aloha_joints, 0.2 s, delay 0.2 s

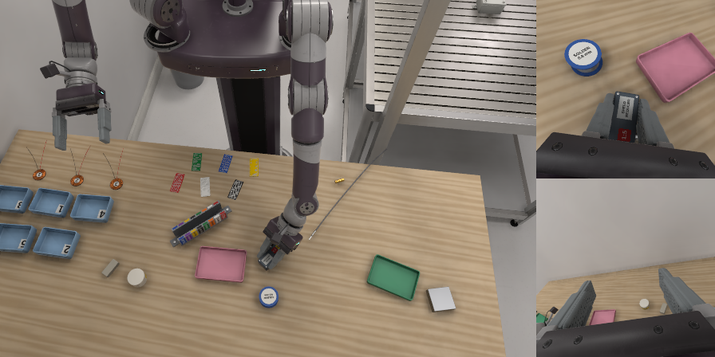R joints 39 -1 42 124 -53 -63 -159, 453 -301 413, 94 16 -29, 12 -98 -14, 94. L joints 2 67 58 26 95 27 48, 587 110 27, 49 -43 -76, -66 -75 0, 36. Torso joints 901. Camera 928 154 1130, -48 -4 -88, -5 100 -2
[0.044, 1.167, 1.009, 0.461, 1.664, 0.474, 0.833, 0.38, 0.680, -0.017, 0.730, 2.159, -0.927, -1.105, -2.768, 1.00, 0.901]

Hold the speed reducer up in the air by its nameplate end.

[0.069, 1.071, 1.039, 0.540, 1.573, 0.535, 0.810, 0.00, 0.600, 0.090, 0.775, 2.066, -1.075, -1.089, -2.882, 0.95, 0.901]
